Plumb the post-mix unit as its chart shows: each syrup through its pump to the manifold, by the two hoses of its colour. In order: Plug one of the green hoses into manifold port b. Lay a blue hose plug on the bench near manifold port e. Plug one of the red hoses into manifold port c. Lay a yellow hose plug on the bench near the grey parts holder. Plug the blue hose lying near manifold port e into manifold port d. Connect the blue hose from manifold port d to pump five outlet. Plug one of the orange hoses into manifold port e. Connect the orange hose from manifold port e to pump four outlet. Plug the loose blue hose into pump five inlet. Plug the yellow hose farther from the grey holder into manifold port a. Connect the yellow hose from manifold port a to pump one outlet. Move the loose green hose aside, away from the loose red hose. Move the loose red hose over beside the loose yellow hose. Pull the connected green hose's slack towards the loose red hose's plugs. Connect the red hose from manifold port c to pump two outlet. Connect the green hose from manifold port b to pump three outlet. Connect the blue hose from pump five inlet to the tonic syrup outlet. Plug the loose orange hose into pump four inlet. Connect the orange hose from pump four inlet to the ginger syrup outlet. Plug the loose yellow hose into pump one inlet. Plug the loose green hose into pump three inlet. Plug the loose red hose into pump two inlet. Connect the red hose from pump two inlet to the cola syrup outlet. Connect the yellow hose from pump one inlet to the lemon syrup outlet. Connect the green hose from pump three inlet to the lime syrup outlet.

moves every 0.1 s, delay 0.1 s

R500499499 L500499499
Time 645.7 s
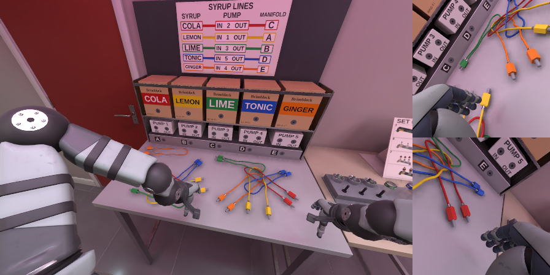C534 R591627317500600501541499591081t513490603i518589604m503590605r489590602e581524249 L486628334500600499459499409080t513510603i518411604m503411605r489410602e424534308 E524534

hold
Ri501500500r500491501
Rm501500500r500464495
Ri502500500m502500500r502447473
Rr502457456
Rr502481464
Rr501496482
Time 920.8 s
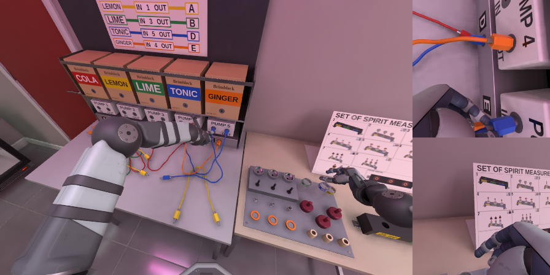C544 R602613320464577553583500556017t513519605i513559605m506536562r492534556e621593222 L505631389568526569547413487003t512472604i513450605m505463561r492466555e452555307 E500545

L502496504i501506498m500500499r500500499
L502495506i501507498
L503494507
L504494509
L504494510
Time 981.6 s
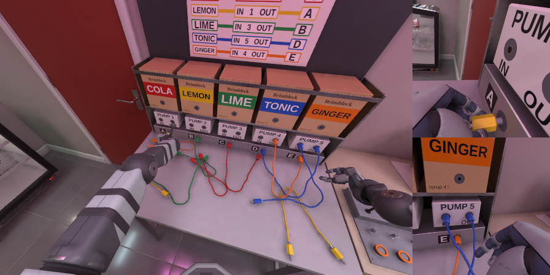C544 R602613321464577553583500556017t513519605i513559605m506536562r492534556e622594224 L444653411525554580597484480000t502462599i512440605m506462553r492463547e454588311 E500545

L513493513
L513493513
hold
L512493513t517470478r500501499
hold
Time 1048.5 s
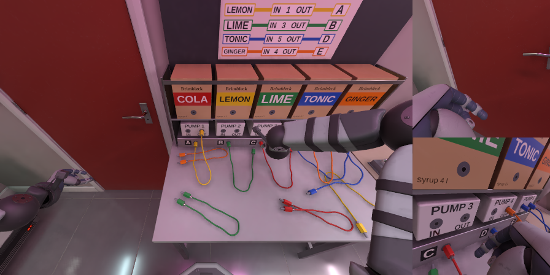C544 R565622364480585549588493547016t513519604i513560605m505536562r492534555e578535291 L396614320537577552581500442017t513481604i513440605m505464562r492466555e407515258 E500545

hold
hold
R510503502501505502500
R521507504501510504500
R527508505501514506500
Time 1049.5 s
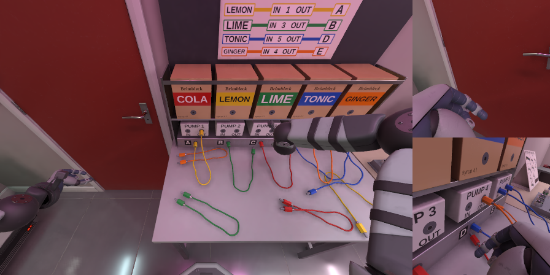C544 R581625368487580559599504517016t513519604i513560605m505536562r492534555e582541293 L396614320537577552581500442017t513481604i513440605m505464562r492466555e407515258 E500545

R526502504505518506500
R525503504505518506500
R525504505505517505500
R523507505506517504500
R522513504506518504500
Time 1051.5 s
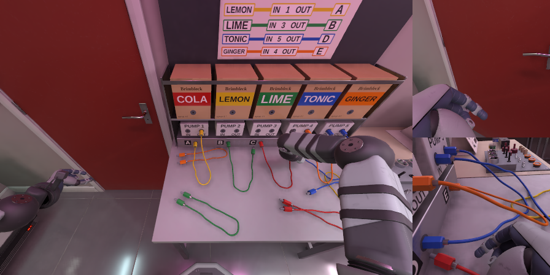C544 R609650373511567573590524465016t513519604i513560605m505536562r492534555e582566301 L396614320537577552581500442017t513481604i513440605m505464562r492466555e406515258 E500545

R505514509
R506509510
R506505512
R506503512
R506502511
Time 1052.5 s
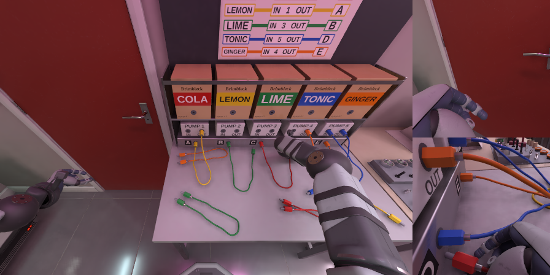C544 R614657384511567573590524465016t513519604i513558605m505536562r492534555e576580305 L396614320537576553581500442017t513481604i513440605m505464562r492466555e407515258 E500545

hold
Rt500502500i499501501
Rt500505500i499497500
R500502500i500496500
Rt500505500i500495500
Rt500504500i500496500
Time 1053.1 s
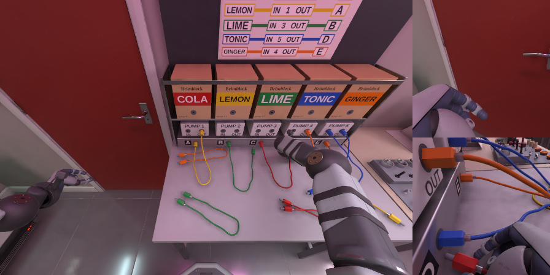C544 R614657384511567573590524464011t513523604i513555605m505536562r492534555e575580305 L396614320537577553581500442017t513481604i513440605m505464562r492466555e407515258 E500545

Rt500500499i499500500
Rt501513496i502488496m500500499r500500499
Rt502525490i504476489m500500497r500500497
R499500499t504532485i506469484
R497498497m500500497
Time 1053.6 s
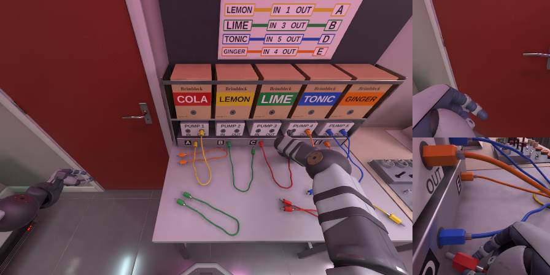C544 R613658384511567573590524465006t513526604i514551605m505536561r492534554e575581305 L396614320537577552581500442017t513481604i513440605m505464562r492466555e407515258 E500545

R495495494501500499500m500500497r500500498
R491491491501499499500t503524490i504477489r500500498
R486488489t502517495i502484494m500500497r500500498
R483486488500497500500t502516495i502485494r500500498
R482486488500496500500t502515495i502487495m500500497r500500498
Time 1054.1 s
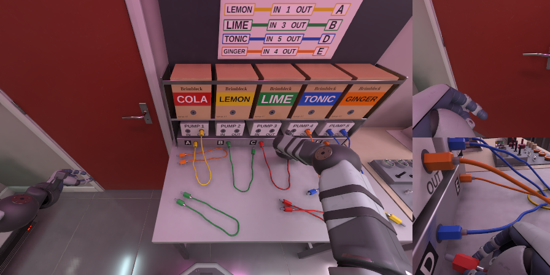C544 R609655381510567574591524466005t512526604i513551605m505536557r492534551e577574304 L396614320537577552581500442017t513481604i513440605m505464562r492466555e407515257 E500545

R485488491500496500500r500500498
R490492494500497500500m500501498r500501498
R496496496
R499498498
hold
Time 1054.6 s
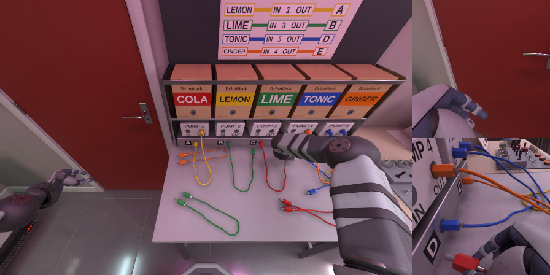C544 R602650377506566574593524471006t512526604i513552605m505537553r492535548e580566303 L396614320537577552581500442017t513481604i513440605m505464562r492466555e407515258 E500545

Ri502486495r500501499
R499498498
R492489494500499500500
R483478489499498500500
R474469484499497500500
R467466482500497500500t503516495i503484494
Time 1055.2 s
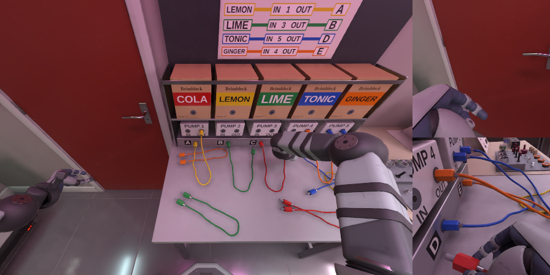C544 R598645375505567574593524472006t512526604i513552605m505537553r492536547e580562302 L396614320537577552581500442017t513481604i513440605m505464562r492466555e407515257 E500545

R462468484500495502500
R458473487499494504500t503519493i503481492
R455479490499493505500t503523491i503478490
R453483493499492507500t503521492i504480491m500501499
R453487496498491509500t503518494i503483494e495491498
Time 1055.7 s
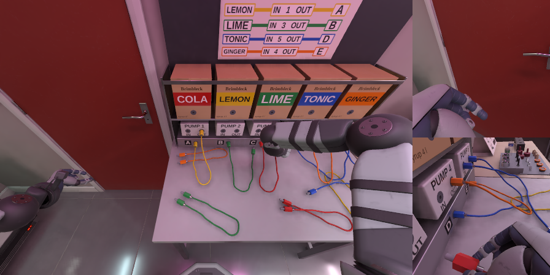C544 R577630368495568574594528481006t512526604i513551605m505537553r492536547e577548299 L396614320537577552581500442017t513481604i513440605m505464562r492466555e407515258 E500545

R452490499498491511500t504516495i501485494e496495499
R453494504499492512500t505514495i502486495e496499501
R455498508500493514500e494503504
R459502512499494514500e494508506
R464504516499495513500e493511507
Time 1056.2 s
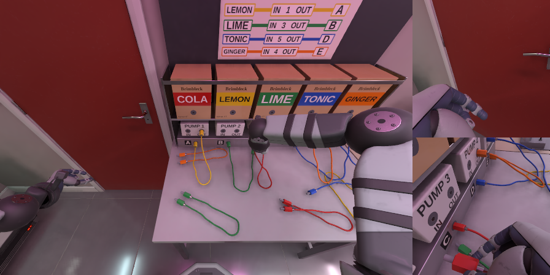C544 R553626369473566570590544494007t511526604i514551605m505538552r492536547e574545299 L396614320537577552581500442017t513481604i513440605m505464562r492466555e407515258 E500545

R476506520500497509500
R488507522500498505500
R496506518500499503500
R500504512
R502502505
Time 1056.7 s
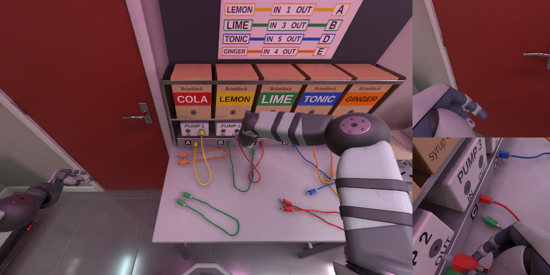C544 R538629380457560567581559499007t512526604i514551605m505538552r492536547e570551302 L396615320537577552581500442017t513481604i513440605m505464562r492466555e407515257 E500545

hold
hold
hold
hold
hold
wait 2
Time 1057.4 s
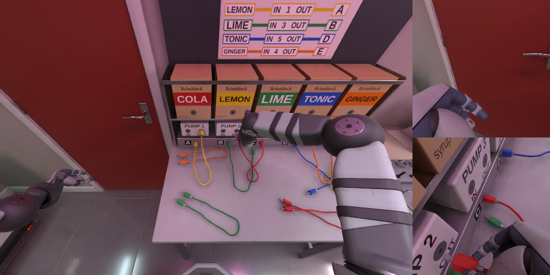C544 R538630381457560567581559499007t512526604i514551605m505538552r492536547e569552303 L396614320537577552581500442017t513481604i513440605m505464562r492466555e407515257 E500545

hold
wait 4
R501499500500502500500
R501498501499504500500
R501498502499505500500
R501498502499505500500
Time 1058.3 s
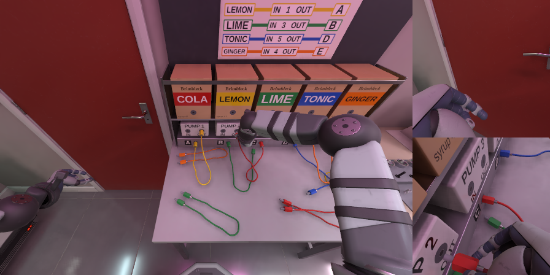C544 R538629382459560568581559496007t512526604i514551605m505538552r492536547e568552303 L396614320537577552581500442017t513481604i513440605m505464562r492466555e407515258 E500545

R501499503t504515496
R501499503
R502500503501501500500
R501500502503502500500
R501500502505503500500
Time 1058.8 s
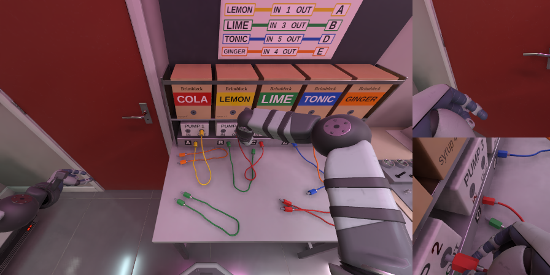C544 R539629384462560570580559492007t512526604i514551605m505538552r492536547e565553304 L396614320537577552581500442017t513481604i513440605m505464562r492466555e407515258 E500545

R500499502505503500500t506517494i502485494
R500499501503502500500t506520493i502481492
Rt506523491i503478490
R501500501501501500500t506526489i505476488
Rt507528487i506473486
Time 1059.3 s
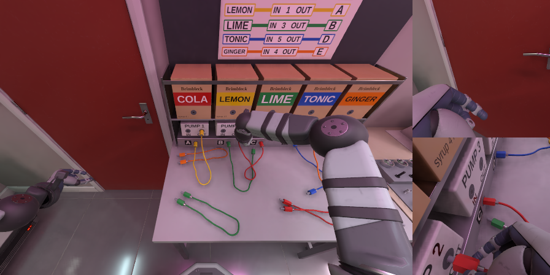C544 R538629385465557574580559492006t511526604i513551605m506538552r492536547e565554305 L396614320537576552581500442017t513481604i513440605m505464562r492466555e407515258 E500545

Rt508531485i506471484
hold
R501499501501501500500t509540475i509463474
R501498502504502500500t510543471i511460469
R500498502506504500500t510543470
R500498503507505500500t510541471i511458468
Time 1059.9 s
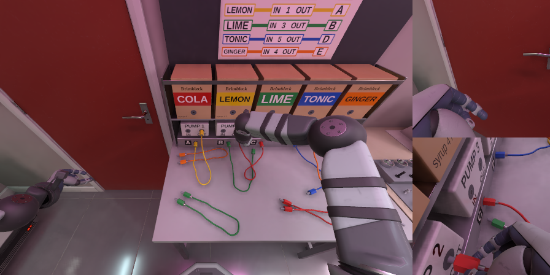C544 R538629385466555576580559493005t511528603i513552605m506538552r492536547e564554305 L396614320537576553581500442017t513481604i513440605m505464562r492466555e407515258 E500545

R499498504508506500500t509541471i511456467
R499498505510507500500
R498498506509506500500
R498496506506504500500
R498495508
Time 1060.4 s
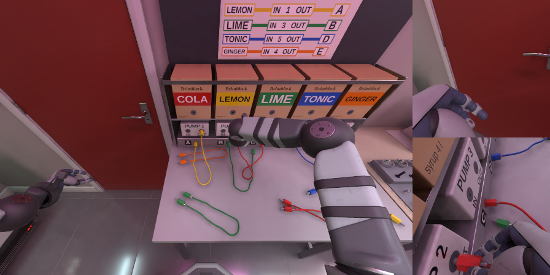C544 R538629387475544586580560492002t509533602i512556605m506538552r492536547e561556306 L396614320537577552581500442017t513481604i513440605m505464562r492466555e407515258 E500545

R498495510
R498496510t511535474i512451466
R498495511
R498495512
R498495512
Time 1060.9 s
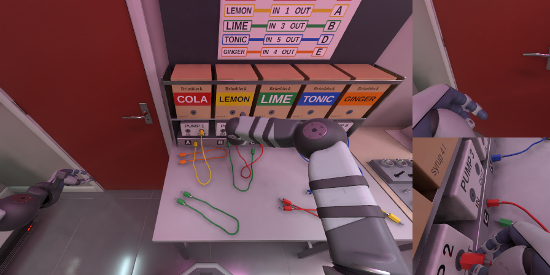C544 R537628389477544587580560492000t508537600i512560605m506538552r492536547e558557308 L396614320537576553581500442017t513481604i513440605m505464562r492466555e407515259 E500545

R497496511
R498494510
R498494511t511531477
R498494511
R499494511
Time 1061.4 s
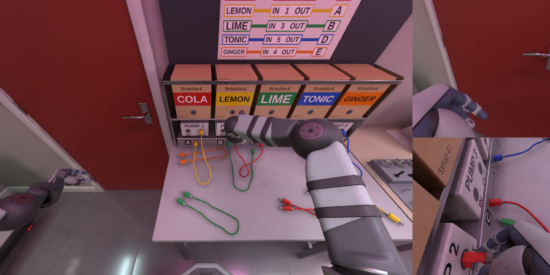C544 R536627391477544587580560491000t508539599i512563605m506538552r492536547e556557308 L396614321537576553581500442017t513481604i513440605m505464562r492466555e407515260 E500545

R499494511
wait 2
R502498506t510527481i512447469m500499501
R505502502t507511494i507461485m500499504r500499503
R507504500t505490503i502485498m500498506r500498506
R506505498t504482504i501498500m500498507r500499506
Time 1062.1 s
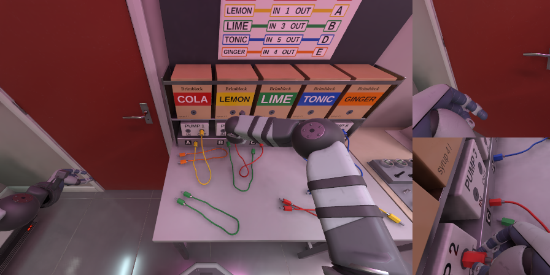C544 R537627390477543587580560492000t508538600i512561605m506537554r492536548e558557308 L396614320537576553581500442017t513481604i513440605m505464562r492466555e407515259 E500545

Rt504484503m500500504r500499506
R502500497500499501500t503486502i500503500m500500502r500500506
R501494490499498501500t501495500m500500502
R501490483497498500500t500501500m500500502
R502486475496497500500t499502500
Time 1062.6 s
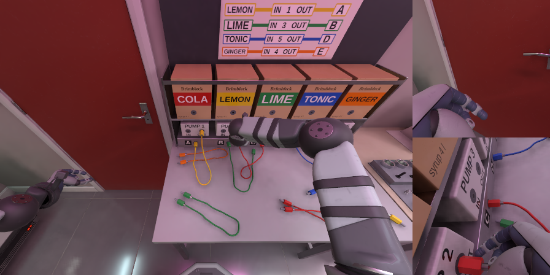C544 R538628387475543587579561493019t513517605i513560605m506536560r492534557e561556306 L396615320537577552581500442017t513481604i513440605m505464562r492466555e407515257 E500545

R502483467495496501500r500500499
R500486458496497501500r500500498
R499491451497498500500
R498495446498499499500
R497497445e496480491
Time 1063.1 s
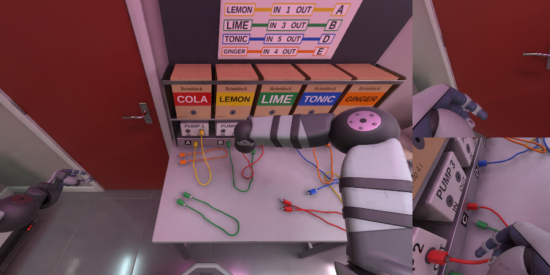C544 R537622368470549582579561493017t513518605i512560605m506536562r492534556e570545300 L396614320537576553581500442017t513481604i513440605m505464562r492466555e407515258 E500545

R498499445499500500500e484471488
R498499446498500500500e478470487
R499499456e478477489
R500499470499501499500
R501500484
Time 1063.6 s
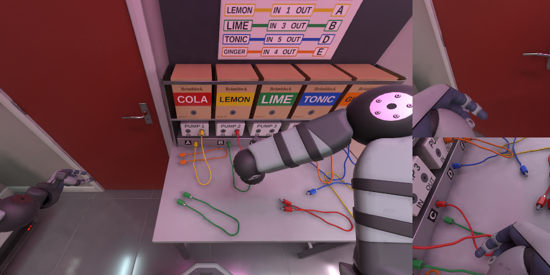C544 R536621341470551581580560492017t513519605i512560605m506536562r492534556e563532294 L396615320537576553581500442017t513481604i513440605m505464562r492466555e407515258 E500545

hold
hold
hold
hold
R501498498
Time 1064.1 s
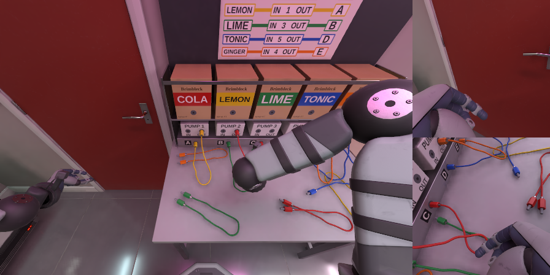C544 R536621337471552580580559491017t513519605i512560605m506536562r492534556e560531293 L396615320537577552581500442017t513481604i513440605m505464562r492466555e407515258 E500545

R502497499500499500500
R504497501500497500500
R507496502499496499500e517502498
R509494503499495498500e522503497
R510492503499494498500e526503495
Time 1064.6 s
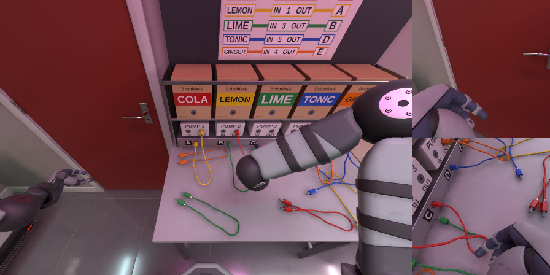C544 R537620338469552579581559493017t513519605i512560605m506536562r492534556e565530293 L396615320537576552581500442017t513481604i513440605m505464562r492466555e407515258 E500545

R512490503499493498500e530504493
R514489503499492498500e534505490
R516489504499491497500e537507488
R519488504500490497500e539510485
R522487503501490496500e541512482
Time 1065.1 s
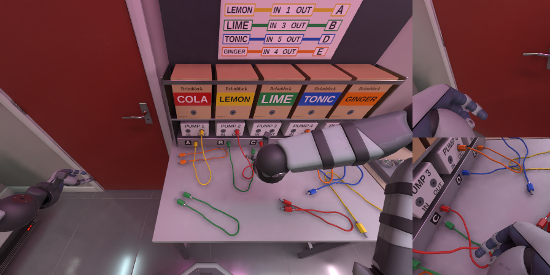C544 R543615340460556573584555503017t513519605i512560605m506536562r492534556e581533288 L396615320537577552581500442017t513481604i513440605m505464562r492466555e407515258 E500545

R524487501501489495500e542516479
R526488500501489495500e542519476
R528488499502489494500e541522473
R530490497503489493500e538525470
R531491495503489492500e536528467
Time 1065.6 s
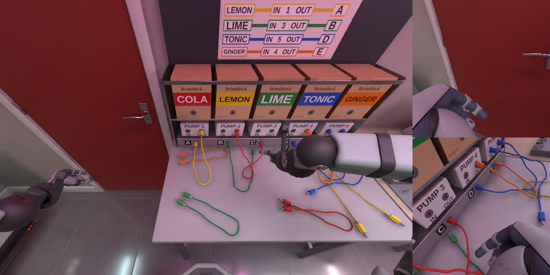C544 R556608341452558565586547521017t513519605i512560605m506536562r492534556e603542275 L396615320537577552581500442017t513481604i513440605m505464562r492466555e407515258 E500545

R532492494503489492500e533531465
R533495491503490491500e529533464
R533497489503491490500e524534464
R532499488503492490500
R531501487503493490500
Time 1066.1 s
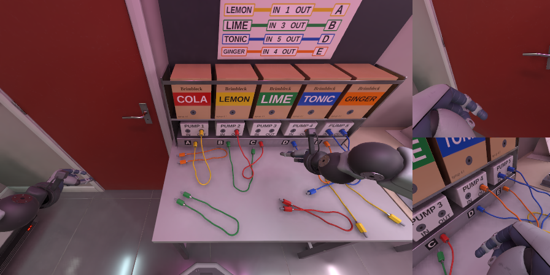C544 R573605337450563559586531540017t513519605i512560605m506536562r492534556e620558256 L396614320537577552581500442017t513481604i513440605m505464562r492466555e407515258 E500545

R529503485502493490500
R528505484502494490500
R526506484501495490500
R523507484501495491500
R520508484501496492500
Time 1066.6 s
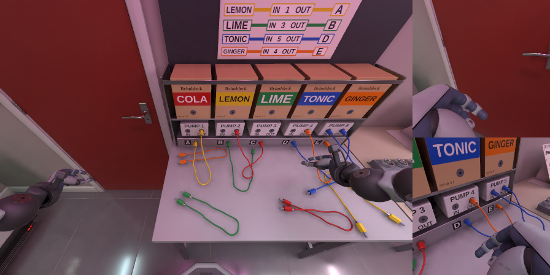C544 R589607329455570556585514551017t513519605i512560605m506536562r492534556e625577238 L396614320537577552581500442017t513481604i513440605m505464562r492466555e407515258 E500545

R517508485500497493500
R514507487500498493500
R512506489500498494500
R509505490499498495500
R506504492499499497500
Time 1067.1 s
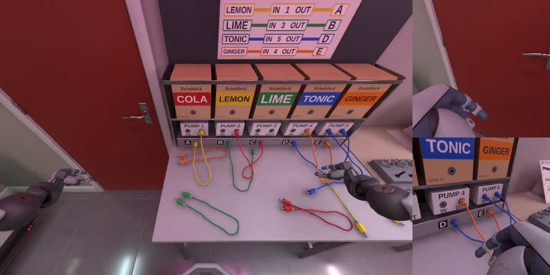C544 R598612323461575554583503555017t513519605i512560605m506536562r492534556e622591226 L396614320537577552581500442017t513481604i513440605m505464562r492466555e407515258 E500545

R503503495
R501501497500500499500
hold
R500499499
hold
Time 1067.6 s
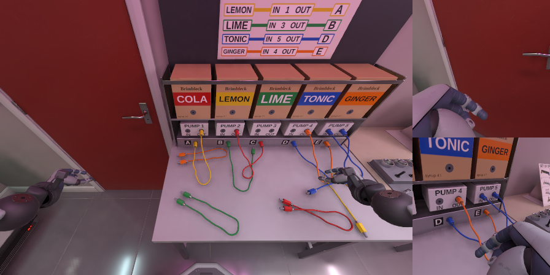C544 R601613320464577553582500557017t513519605i512560605m506536562r492534556e622594224 L396614320537577552581500442017t513481604i513440605m505464562r492466555e407515258 E500545

hold
hold
hold
R499499499
hold
R499499499
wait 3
B500496500
B500490500
B500482500
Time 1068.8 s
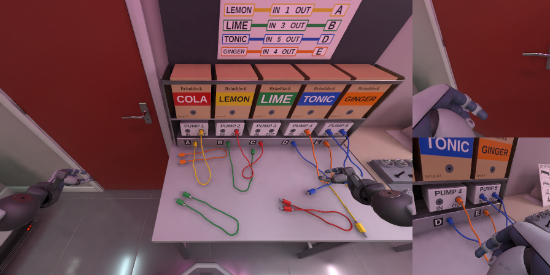C544 R601613320464577553583500557017t513519605i512560605m506536562r492534556e622593224 L396615320537576552581500442017t513481604i513440605m505464562r492466555e407515258 E500545

B500476499
B500469499
B500463499
B500458500
B500453500
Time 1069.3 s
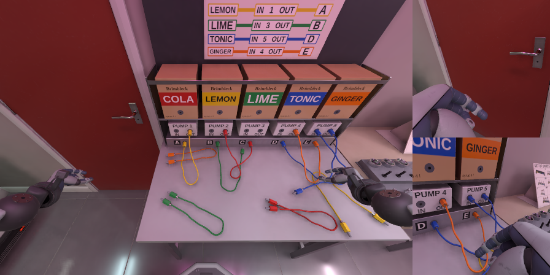C544 R601613320464577553583500556017t513519605i512560605m506536562r492534556e620594224 L396614320537577552581500442017t513481604i513440605m505464562r492466555e405515258 E500545

B500448499
B500443499
B501441499
B501438499
B500436499
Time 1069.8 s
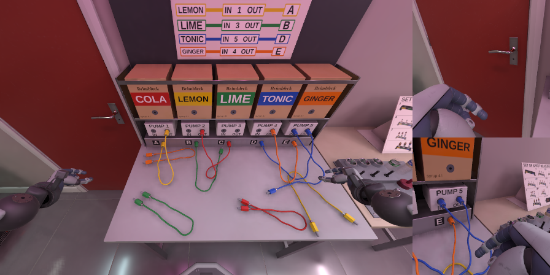C544 R601613320464577553583500556017t513519605i512560605m506536562r492534556e618594224 L396614320537577553581500442017t513481604i513440605m505464562r492466555e403515259 E500545

B500434499
B500434499
B500434499
B500436499
B500438499
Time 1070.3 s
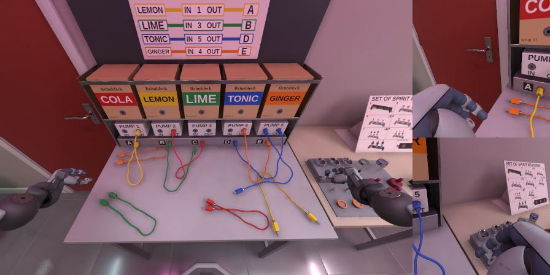C544 R601613320464577553582500557017t513519605i512560605m506536562r492534556e618594224 L396614320537577553581500442017t513481604i513440605m505464562r492466555e403515258 E500545

B500440500
B500443500
B500447499
B500452499
B500457499
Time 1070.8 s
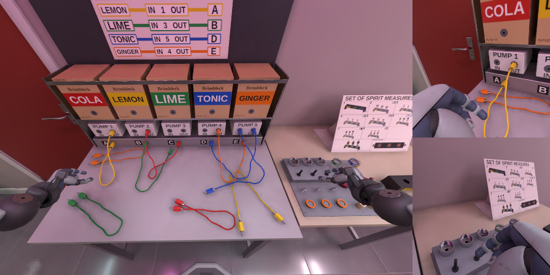C544 R601613320464577553582500557017t513519605i512560605m506536562r492534556e618594224 L396614320537577552581500442017t513481604i513440605m505464562r492466555e403515258 E500545

B500462500
B500467500
B500474500
B500480499
B500487499
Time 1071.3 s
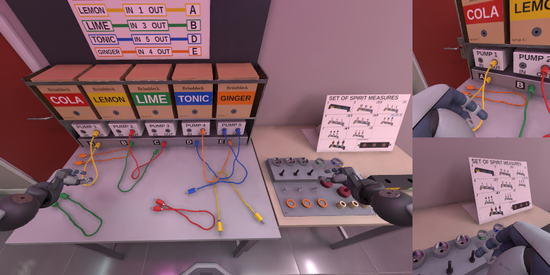C544 R600613320464577553582500557017t513519605i512560605m506536562r492534556e620593224 L395614320537577552581501442017t513481604i513440605m505464562r492466555e404515258 E500545

hold
hold
hold
hold
hold
